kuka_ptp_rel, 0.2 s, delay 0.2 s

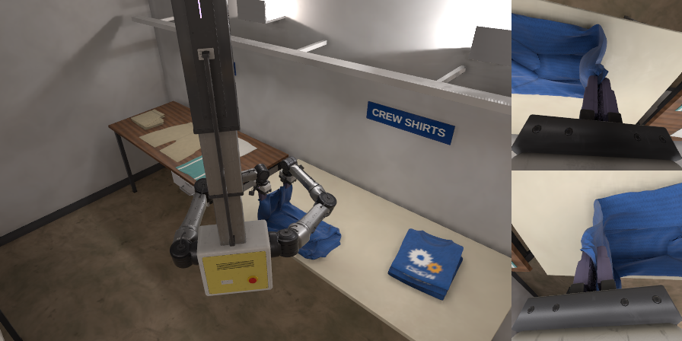R joints 79 44 -63 81 77 -97 -97, 636 -318 195, 18 7 -98, -76 -63 -18, 6. L joints 103 -9 -94 66 102 -90 24, 513 -162 218, 3 2 -100, 78 63 3, 4. Torso joints 253. Base. Camera -1174 -83 1529, 83 -3 -55, -7 -100 -7

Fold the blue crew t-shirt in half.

R: PTP_REL {A1 -0.92, A2 3.49, A3 1.25, A4 3.20, A5 2.25, A6 -0.79, A7 0.20}
R: GRIP(5.1)
L: PTP_REL {A1 0.72, A2 -2.06, A3 0.79, A4 0.99, A5 0.02, A6 -0.29, A7 3.12}
L: GRIP(0.0)
